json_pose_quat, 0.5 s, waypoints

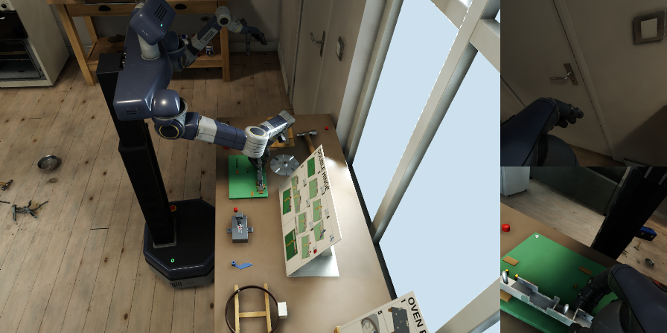R 417 -107 891, -3 -27 -96, -100 7 1, 15, tips 15 29 124, 24 59 124, 6 58 125, -10 43 56, -22 41 51. L 487 421 1173, 28 -21 -93, -82 -56 -12, 96, tips 15 12 123, 21 -106 124, 4 -106 125, -13 -107 122, -28 -104 102. Base. Camera 218 -1193 2077, 10 67 -74, 99 -14 0
{"right": {"position": [0.417, -0.107, 0.891], "rotation": [0.103, 0.675, -0.725, 0.090], "gripper": 0.015, "thumb": [0.015, 0.029, 0.124], "index": [0.024, 0.059, 0.124], "middle": [0.006, 0.058, 0.125], "ring": [-0.010, 0.043, 0.056], "little": [-0.022, 0.041, 0.051]}, "left": {"position": [0.487, 0.421, 1.173], "rotation": [0.027, 0.866, -0.466, 0.179], "gripper": 0.096, "thumb": [0.015, 0.012, 0.123], "index": [0.021, -0.106, 0.124], "middle": [0.004, -0.106, 0.125], "ring": [-0.013, -0.107, 0.122], "little": [-0.028, -0.104, 0.102]}, "base": [0.000, 0.000, 0.000]}

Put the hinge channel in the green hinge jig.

{"right": {"position": [0.415, -0.106, 0.889], "rotation": [0.119, 0.678, -0.718, 0.099], "gripper": 0.000, "thumb": [0.017, 0.048, 0.118], "index": [0.022, 0.050, 0.121], "middle": [0.006, 0.050, 0.121], "ring": [-0.011, 0.043, 0.056], "little": [-0.021, 0.041, 0.051]}, "left": {"position": [0.487, 0.420, 1.173]}}
